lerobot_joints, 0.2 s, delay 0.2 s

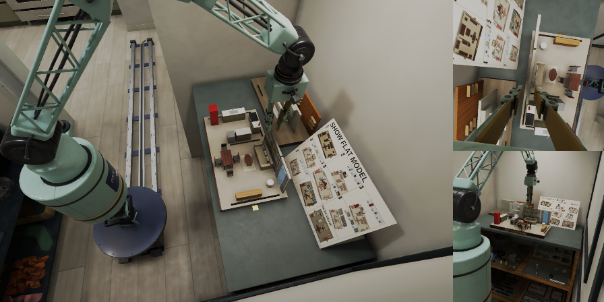R joints 6 41 85 0 54 89, 888 -88 229, 0 0 -100, -100 8 0, 33. Torso joints 176. Base. Camera 540 -605 949, 14 52 -84, 96 -28 -1
{"j1.pos": 5.8, "j2.pos": 40.6, "j3.pos": 85.4, "j4.pos": 0.0, "j5.pos": 54.1, "j6.pos": 88.9, "grip.pos": 19, "t1.pos": 175.7, "forward.pos": 0.0, "left.pos": 0.0, "turn_left.pos": 0.0}

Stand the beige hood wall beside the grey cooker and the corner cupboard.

{"j1.pos": 0.5, "j2.pos": 44.9, "j3.pos": 76.5, "j4.pos": -0.1, "j5.pos": 58.1, "j6.pos": 93.5, "grip.pos": 23, "t1.pos": 175.5, "forward.pos": 0.0, "left.pos": 0.3, "turn_left.pos": 0.0}
